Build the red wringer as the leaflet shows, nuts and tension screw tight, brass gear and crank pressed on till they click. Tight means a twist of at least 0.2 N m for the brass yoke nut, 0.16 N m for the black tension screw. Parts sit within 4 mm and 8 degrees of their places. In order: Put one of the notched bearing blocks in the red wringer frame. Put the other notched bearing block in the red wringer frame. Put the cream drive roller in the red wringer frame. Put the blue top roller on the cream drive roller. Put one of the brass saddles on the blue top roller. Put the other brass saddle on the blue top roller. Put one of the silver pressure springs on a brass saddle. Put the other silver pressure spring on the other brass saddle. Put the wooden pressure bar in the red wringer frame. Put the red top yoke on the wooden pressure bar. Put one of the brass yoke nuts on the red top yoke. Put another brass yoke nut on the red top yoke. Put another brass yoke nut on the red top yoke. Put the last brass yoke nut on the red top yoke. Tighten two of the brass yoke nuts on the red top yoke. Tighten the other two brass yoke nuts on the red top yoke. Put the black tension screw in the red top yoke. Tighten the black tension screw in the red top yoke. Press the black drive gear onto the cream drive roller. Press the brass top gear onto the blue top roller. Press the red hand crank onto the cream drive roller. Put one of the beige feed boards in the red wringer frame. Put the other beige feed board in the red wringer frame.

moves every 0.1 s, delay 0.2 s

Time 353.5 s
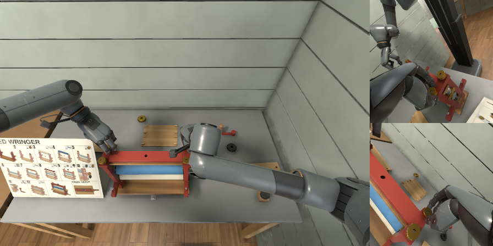C551 R503640338501600500473500596007t517532622i525565625m506546618r486543556e592600278 L426641336500600500413500550021t517473623i525436625m506435625r487460567e382560274 E500550

Lt501488497i500506498m500508497r500500499
Lt502477493i499510496m500513495r500500497
hold
Lt503476492i499510496m500513495r500500497
Lt502477492r500500497
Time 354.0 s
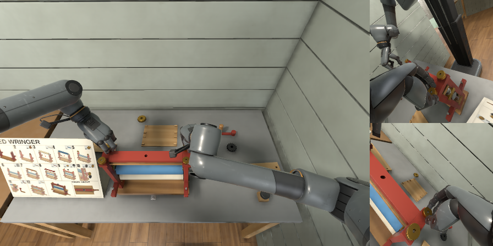C551 R503640338501600500473500596007t517532622i525565625m506546618r486543556e592600278 L426641336500600500413500550017t517471623i525440624m506436625r487460565e381560274 E500550

L497501500500501500500i499510496r500500497
L497500500500509500500r500500497
L497500500500516500500
L497500500499519500500t502474490i499512495m500515493r500500497
